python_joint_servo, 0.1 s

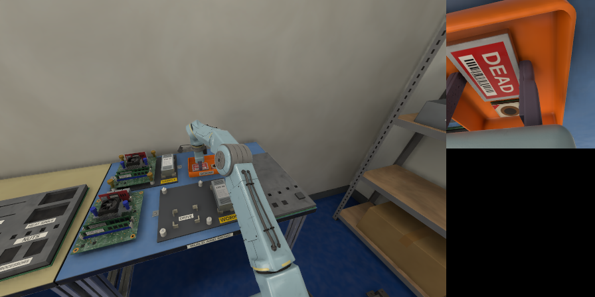R joints 0 56 20 48 -44 93 81, 733 90 -1, 0 0 -100, 100 -6 0, 63. Torso joints 386. Camera 26 160 527, 82 -23 -53, -28 -96 0
arm.servo_j([-0.006, 0.979, 0.343, 0.845, -0.772, 1.617, 1.411])
arm.gripper.move(0.063)
torso.move(0.386)

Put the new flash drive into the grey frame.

arm.servo_j([-0.008, 0.986, 0.340, 0.827, -0.776, 1.631, 1.400])
arm.gripper.move(0.071)
